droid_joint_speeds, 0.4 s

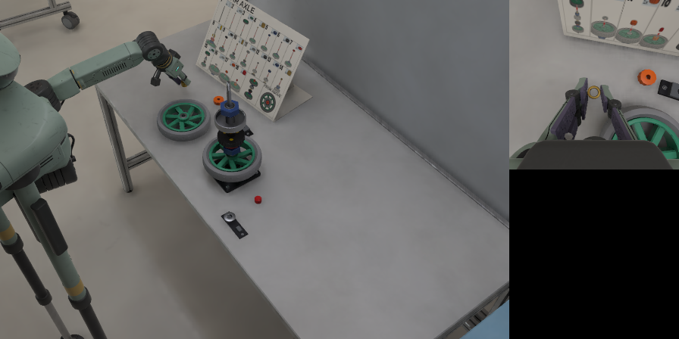R joints -64 77 81 92 117 73 152, 872 171 69, 50 0 -86, 0 -100 0, 21. Torso joints 607. Base. Camera -209 -959 1334, 53 40 -75, 60 -80 0

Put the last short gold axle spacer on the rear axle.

[0.03, 0.15, -0.16, 0.43, -0.13, 0.30, -0.30, 0.89, 0.000, 0.000, 0.000, 0.000]
